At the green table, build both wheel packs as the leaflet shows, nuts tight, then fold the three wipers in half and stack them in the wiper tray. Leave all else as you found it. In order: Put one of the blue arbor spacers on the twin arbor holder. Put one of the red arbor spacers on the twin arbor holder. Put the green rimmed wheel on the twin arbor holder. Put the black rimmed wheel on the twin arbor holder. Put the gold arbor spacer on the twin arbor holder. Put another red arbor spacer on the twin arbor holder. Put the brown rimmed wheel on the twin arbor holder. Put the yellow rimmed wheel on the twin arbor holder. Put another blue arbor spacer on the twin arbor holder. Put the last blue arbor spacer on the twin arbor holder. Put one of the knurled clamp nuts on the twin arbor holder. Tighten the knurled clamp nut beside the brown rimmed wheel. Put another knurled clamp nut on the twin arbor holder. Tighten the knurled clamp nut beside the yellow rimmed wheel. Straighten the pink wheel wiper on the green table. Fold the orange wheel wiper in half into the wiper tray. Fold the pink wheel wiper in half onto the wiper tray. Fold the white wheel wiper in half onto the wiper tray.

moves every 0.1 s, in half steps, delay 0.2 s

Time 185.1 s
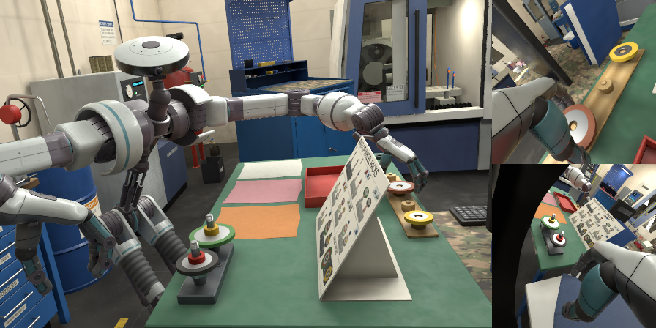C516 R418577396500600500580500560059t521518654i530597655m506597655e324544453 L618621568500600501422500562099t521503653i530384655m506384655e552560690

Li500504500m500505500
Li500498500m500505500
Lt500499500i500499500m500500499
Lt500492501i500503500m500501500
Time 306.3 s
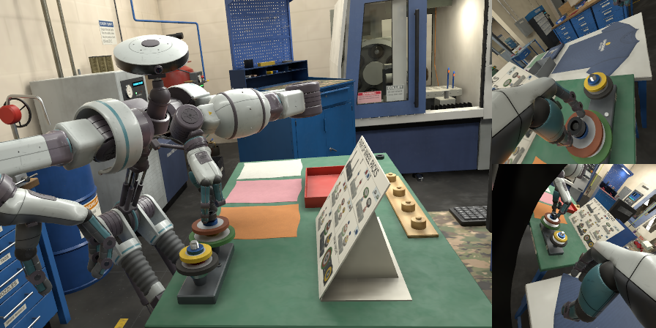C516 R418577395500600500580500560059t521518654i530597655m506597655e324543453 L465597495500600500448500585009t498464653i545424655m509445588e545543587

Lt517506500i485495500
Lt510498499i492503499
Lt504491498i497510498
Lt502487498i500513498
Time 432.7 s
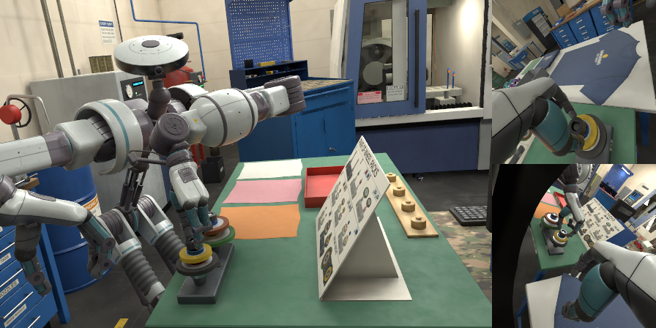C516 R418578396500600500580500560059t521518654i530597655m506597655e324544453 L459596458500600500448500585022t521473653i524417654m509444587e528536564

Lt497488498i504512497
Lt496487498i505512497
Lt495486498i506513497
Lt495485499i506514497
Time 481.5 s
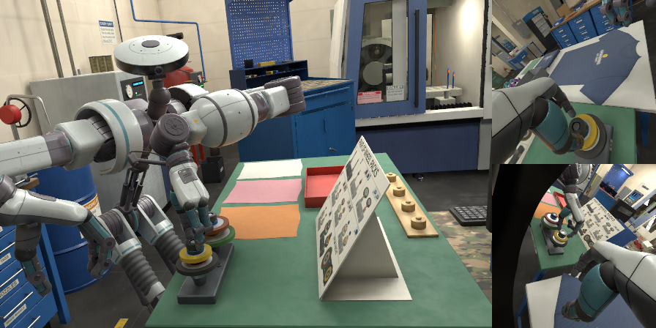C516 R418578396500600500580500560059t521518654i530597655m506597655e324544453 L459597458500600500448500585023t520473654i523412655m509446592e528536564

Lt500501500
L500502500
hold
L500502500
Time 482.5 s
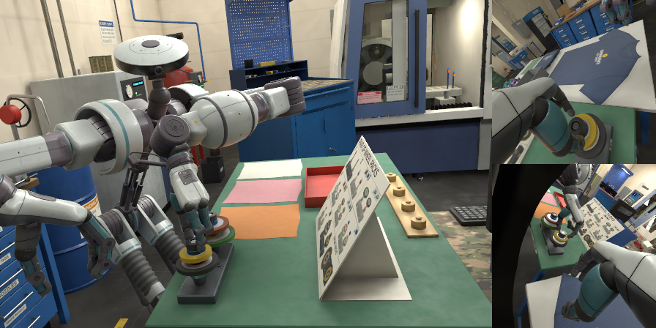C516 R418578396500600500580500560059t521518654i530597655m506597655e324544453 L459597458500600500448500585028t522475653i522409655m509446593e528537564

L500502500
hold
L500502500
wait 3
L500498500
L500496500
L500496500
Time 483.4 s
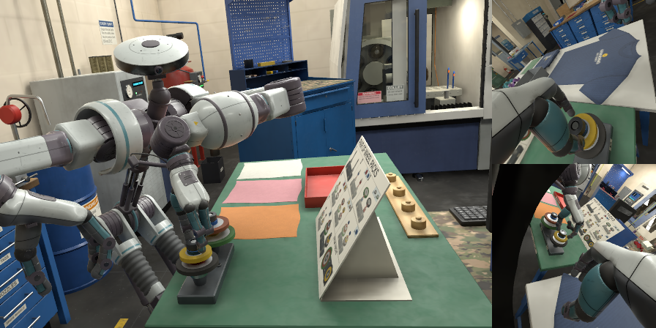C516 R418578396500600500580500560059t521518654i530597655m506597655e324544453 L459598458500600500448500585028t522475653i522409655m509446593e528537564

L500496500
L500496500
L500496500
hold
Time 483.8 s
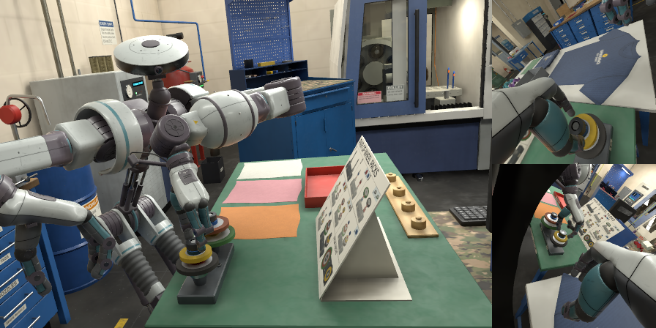C516 R418578396500600500580500560059t521518654i530597655m506597655e324544453 L459597458500600500448500585028t522475653i522409655m509446593e528537564

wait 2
Lt500496500i501504500
Lt500495500i501505500
Lt500495500i501505500
Lt500501500i500505500
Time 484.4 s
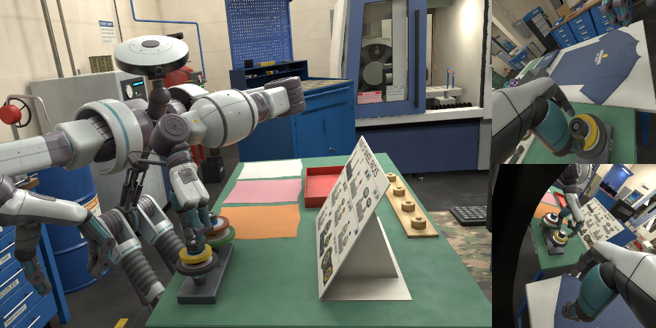C516 R418578396500600500580500560059t521518654i530597655m506597655e324544453 L459597458500600500448500585026t522475653i522410655m509446593e528536564

Li500505500
Li500505500
Li501505500
Lt500496499i500503499
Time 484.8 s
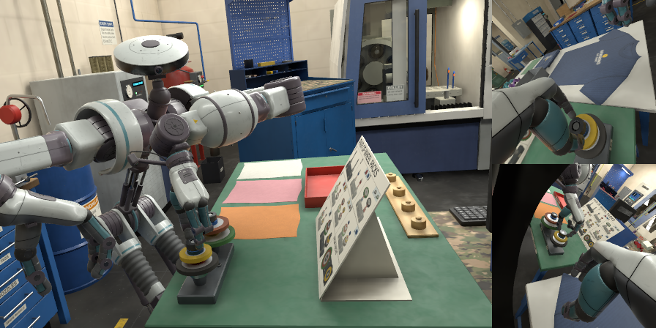C516 R418578396500600500580500560059t521518654i530597655m506597655e324544453 L459597458500600500448500585022t521474653i523417655m509446593e528536564

Lt501492499i501506498m500500496
Lt501491499i501506498
Li501507498m500500496
Lt500492499m500500496
Lm500500496
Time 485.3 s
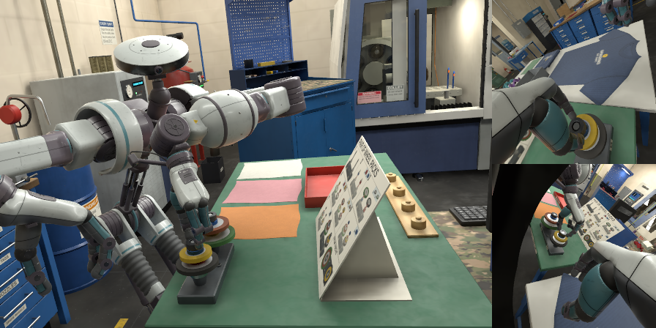C516 R418578396500600500580500560059t521518654i530597655m506597655e324544453 L460597458500600500448500585020t522472653i523418654m509446589e528536564

Lt500492499i501508499m500500496
Lm500500496
Li501508498m500500496
Lt500491499m500500496
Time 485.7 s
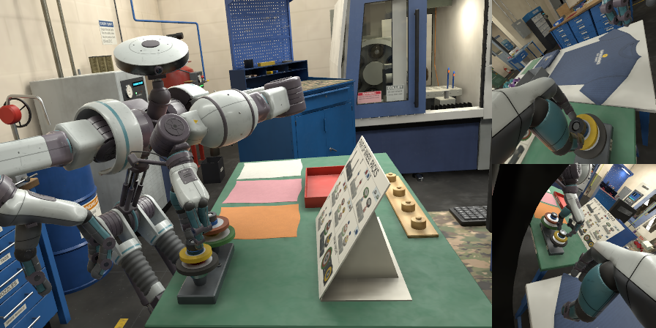C516 R418578396500600500580500560059t521518654i530597655m506597655e324544453 L459597458500600500448500585019t521472653i523418655m509445584e528536564

Li501509498m500499497
Lt501491498m500499498
hold
Lt501491498
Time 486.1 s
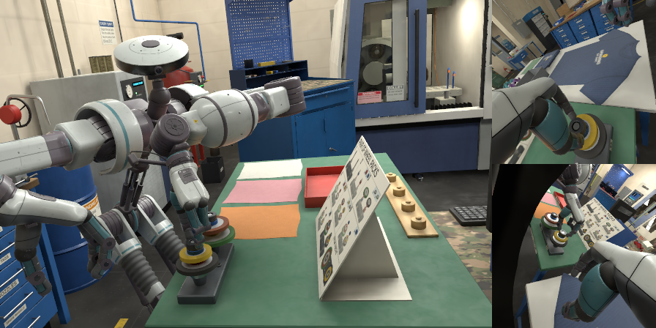C516 R418578396500600500580500560059t521518654i530597655m506597655e324544453 L459597458500600500448500585020t521472653i523418655m509445579e528536564

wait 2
L500500500500506500500
L500500500500518500500
L500500500500526500500
L500500500500530500500t500490498i502510497
L500500500500530500500
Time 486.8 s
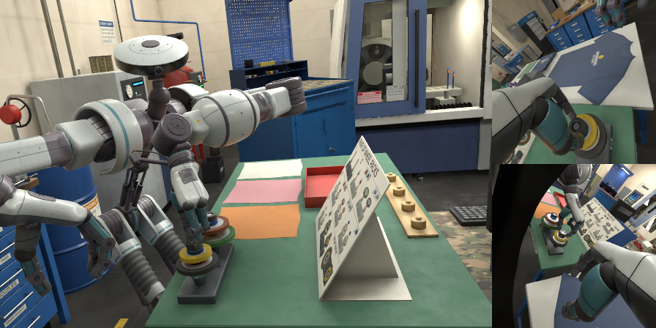C516 R418578395500600500580500560059t521518654i530597655m506597655e324544453 L459597458500600500455500589020t522472653i523418655m509444579e529537565

L500500500500530500500
L500500500499530501500
L500500500499532501500
L501500501500532500500t496491498
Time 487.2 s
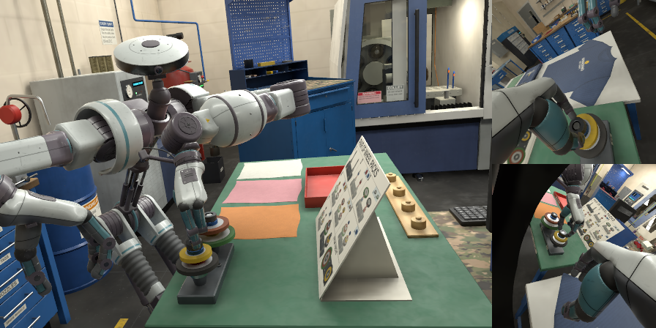C516 R418578395500600500580500560059t521518654i530597655m506597655e324544453 L459597458501600501475500597019t524471653i523419654m509444579e532539568

L500502500501530501500
L500502500500530503500
L500502500499530501500
L497500500500490500500
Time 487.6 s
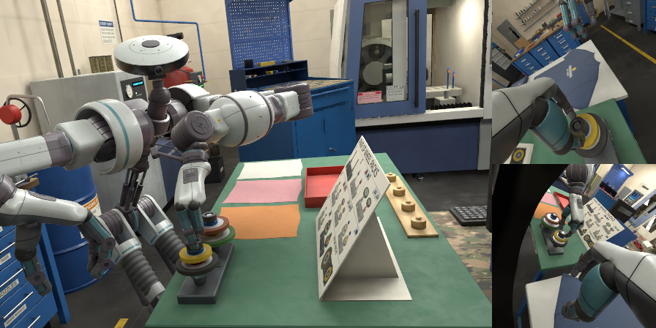C516 R418578396500600500580500560059t521518654i530597655m506597655e324544453 L460597458500600501496499600018t524470653i523418654m509444579e535542571

hold
L494500500
Lt503493499i501511498
hold
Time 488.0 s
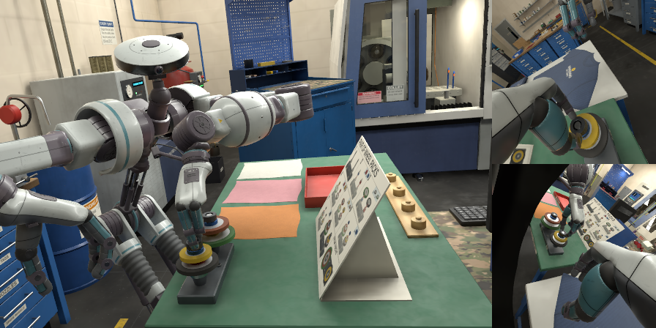C516 R418578395500600500580500560059t521518654i530597655m506597655e324544453 L460597458500600501494499600017t519469652i523419654m509444579e535543572

L500500500t502497500i501505499
Lt499500500i500500499
Lt499500500i500499500
Lt499500500i500499500
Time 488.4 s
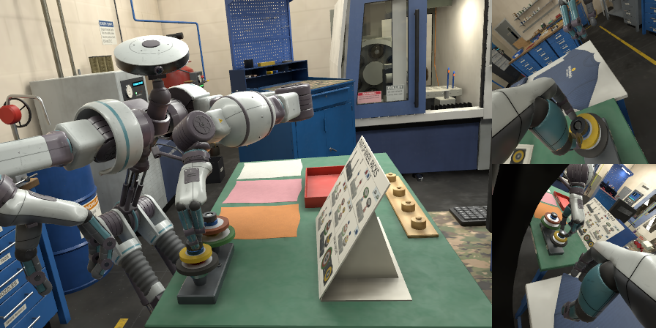C516 R418578395499600500580500560059t521518654i530597655m506597655e324544453 L460597458500600501495499600018t519470653i523419655m509444579e535543572

Lt500501500i500499500
Lt500502500i500499500
Lt500504500i500497500
Lt500503500
Lt501501500i499496500m500501505
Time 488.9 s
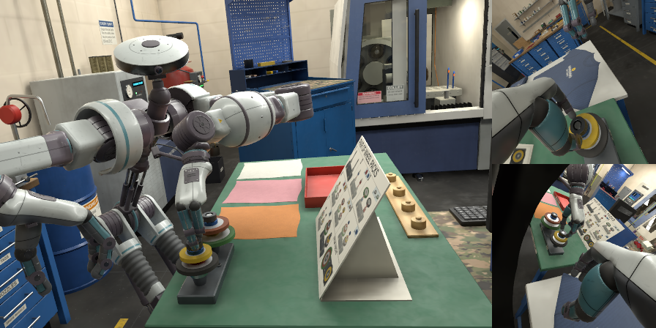C516 R418578396500600500580500560059t521518654i530597655m506597655e324544453 L460597458500600501494499600021t518471653i523416655m509444579e535543572

Lt502500500m500500507
Lt503500501m500500507
Li500499500m500500507
Li500499500m500501506
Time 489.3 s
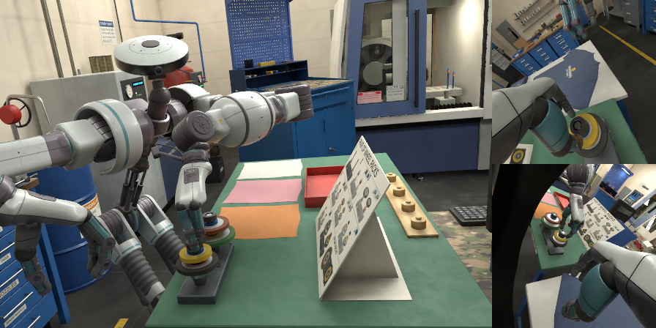C516 R418578396500600500580500560059t521518654i530597655m506597655e324544453 L460597458500600501494499600024t519473653i522412655m509445585e535543572

Lm500500503
Lm500500502
Lm500500502
L500500500500490500500
L500500500500474500500
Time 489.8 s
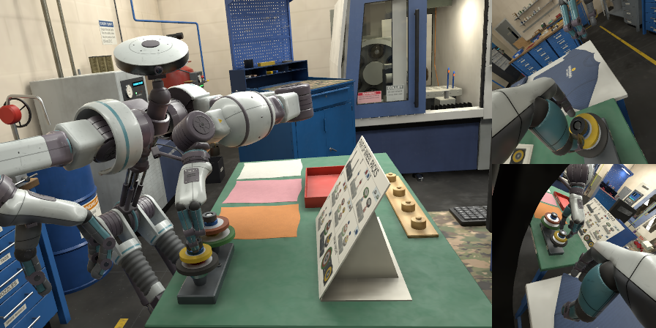C516 R418578396500600500580500560059t521518654i530597655m506597655e324544453 L460597458500600501494499600025t521473653i522411655m509446591e535543572

L497500500500460500500
L497500500501454499500
L497500500501454499500
L497500500501456499500
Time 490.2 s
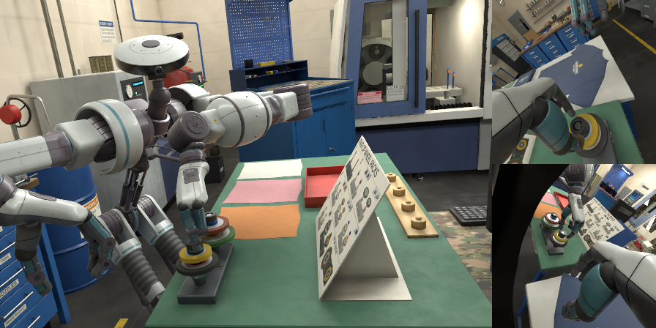C516 R418578396499600500580501560059t521518654i530597655m506597655e324544453 L460597458500600501478499598025t521473653i522411655m509446593e533542570

L499500501500466497500
L500500500500482497500
hold
L500502500
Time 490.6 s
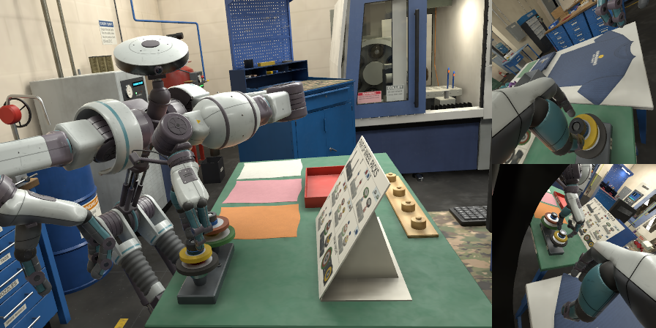C516 R418578395499600500580501560059t521518654i530597655m506597655e324544453 L459596458500600501450499587025t521473653i522411655m509446593e528540564

L500502500500500500500
hold
Lt501500500
hold
hold
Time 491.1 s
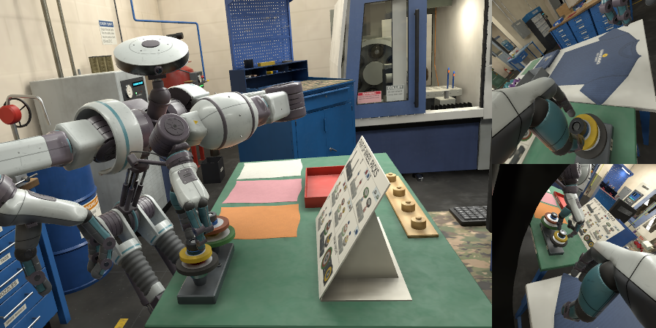C516 R418578396500600500580500560059t521518654i530597655m506597655e324544453 L460597458500600501448499586025t521474654i522411655m509446593e528540563

Lt500499500i500503500
Li500505500
hold
Li500505500
Li500505500
Li500505500
Lt500498500i500501500
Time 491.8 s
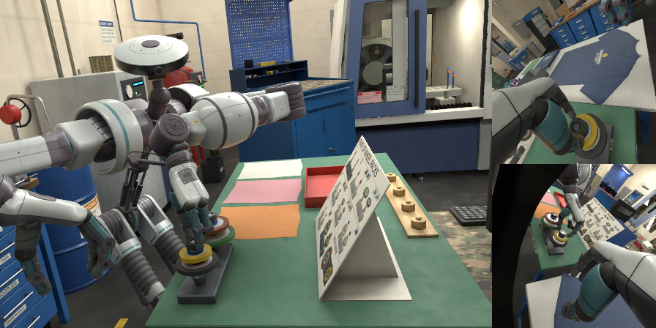C516 R418578396500600500580500560059t521518654i530597655m506597655e324544453 L460597458500600501448499586022t521474654i523416655m509446593e528540563

L499500501t501494499i501504499m500500499
Lt501490498i501507498m500500496
Lt501489498i501509498
Lt501489498i502510498m500500496
Lm500500496
Lm500500496
